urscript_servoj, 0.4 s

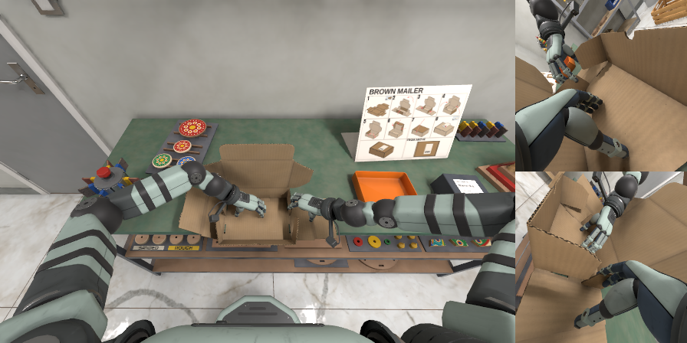R joints 103 55 34 121 -5 14 -104, 435 -147 845, 21 12 -97, 55 81 22, 66, tips 12 -5 105, 22 77 107, 0 70 106, -11 85 102. L joints 64 32 100 91 55 -2 -129, 440 27 813, 0 -3 -100, 0 100 -3, 79, tips 12 7 104, 18 -84 105, 3 -84 105, -11 -85 102. Torso joints 743. Base. Head 0 52. Camera 121 -2 1470, 62 0 -79, 0 -100 0
servoj([1.8052, 0.9526, 0.5953, 2.1068, -0.0900, 0.2488, -1.8177]) # right
rq_move(46) # right
set_thumb([0.012, -0.005, 0.105]) # right
set_index([0.022, 0.077, 0.107]) # right
set_middle([0.000, 0.070, 0.106]) # right
set_ring([-0.011, 0.085, 0.102]) # right
servoj([1.1257, 0.5638, 1.7493, 1.5927, 0.9575, -0.0352, -2.2509]) # left
rq_move(5) # left
set_thumb([0.012, 0.007, 0.104]) # left
set_index([0.018, -0.084, 0.105]) # left
set_middle([0.003, -0.084, 0.105]) # left
set_ring([-0.011, -0.085, 0.102]) # left
set_torso([0.743])
set_base([0.000, 0.000, 0.0000])
set_head([0.0010, 0.9090])

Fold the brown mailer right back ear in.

servoj([1.8026, 0.8909, 0.6034, 2.0511, -0.0481, 0.1884, -1.7833]) # right
rq_move(11) # right
set_thumb([0.012, -0.006, 0.105]) # right
set_index([0.015, 0.069, 0.108]) # right
set_middle([0.012, 0.101, 0.101]) # right
set_ring([-0.010, 0.085, 0.102]) # right
servoj([1.1121, 0.5494, 1.7323, 1.5538, 0.9530, -0.0442, -2.2747]) # left
rq_move(53) # left
set_thumb([0.011, -0.007, 0.106]) # left
set_middle([0.003, -0.083, 0.107]) # left
set_ring([-0.010, -0.085, 0.102]) # left
set_torso([0.742])
set_base([0.000, 0.000, 0.0004])
set_head([0.0018, 0.9071])
